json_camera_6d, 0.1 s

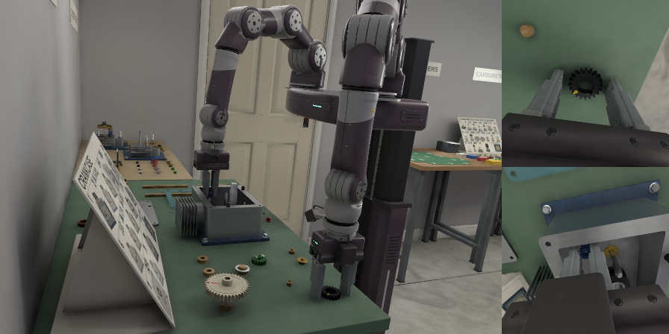R -121 74 1146, -8 97 23, 94 -1 35, 14. L 164 252 797, -8 97 23, 95 1 31, 58. Base. Camera 426, 8 -97 -23
{"right": {"position": [-0.121, 0.074, 1.146], "rotation": [-0.345, -0.246, 0.906, 0.936, -0.011, 0.353], "gripper": 0.014}, "left": {"position": [0.164, 0.252, 0.797], "rotation": [-0.303, -0.239, 0.922, 0.949, 0.006, 0.314], "gripper": 0.058}, "base": [0.000, 0.000, 0.000]}

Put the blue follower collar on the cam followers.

{"right": {"position": [-0.121, 0.080, 1.147], "rotation": [-0.345, -0.245, 0.906, 0.935, -0.009, 0.353], "gripper": 0.000}, "left": {"position": [0.164, 0.252, 0.798], "rotation": [-0.304, -0.239, 0.922, 0.949, 0.006, 0.314], "gripper": 0.058}, "base": [0.000, 0.000, 0.000]}
